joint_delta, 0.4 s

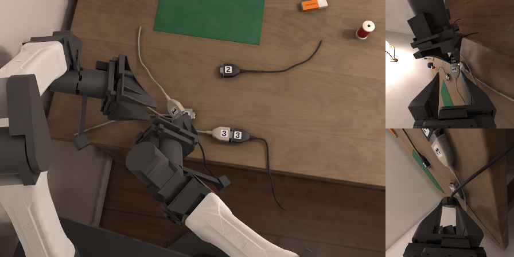R joints 65 56 73 -3 129 -25, 421 194 50, 83 31 -46, -55 48 -68, 30. L joints -21 41 97 58 23 -2, 415 267 91, 22 -90 -38, -35 29 -89, 48. Camera 214 112 856, 24 7 -97, 29 -96 0

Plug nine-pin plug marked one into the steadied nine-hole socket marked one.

R420491476569297519490 L542481484340569809497
